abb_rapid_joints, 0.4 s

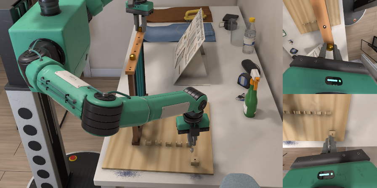R joints 97 46 -115 98 -84 65 127, 605 -254 869, 1 10 -100, 98 20 3, 3. L joints 113 49 -83 132 118 -97 -28, 374 172 1132, 0 -1 -100, -92 40 0, 22. Torso joints 615. Base. Camera 580 -1228 1757, -13 81 -57, 99 12 -5
T_ROB_R: MoveAbsJ [97.3,46.3,-114.7,97.5,-84.1,65.3,126.9], vmax, fine, tool0;
T_ROB_R: g_MoveTo 3.5;
T_ROB_L: MoveAbsJ [113.2,48.6,-83.4,131.9,117.6,-96.8,-27.8], vmax, fine, tool0;
T_ROB_L: g_MoveTo 22.2;
Set_torso [614.6];
Set_base [0.0,0.0,0.0];

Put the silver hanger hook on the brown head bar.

T_ROB_R: MoveAbsJ [93.6,57.6,-108.3,104.6,-76.4,59.5,89.6], vmax, fine, tool0;
T_ROB_R: g_MoveTo 0.0;
T_ROB_L: MoveAbsJ [113.1,48.5,-83.5,131.8,117.4,-96.7,-27.9], vmax, fine, tool0;
T_ROB_L: g_MoveTo 0.0;
Set_torso [613.1];
Set_base [0.1,0.0,0.0];
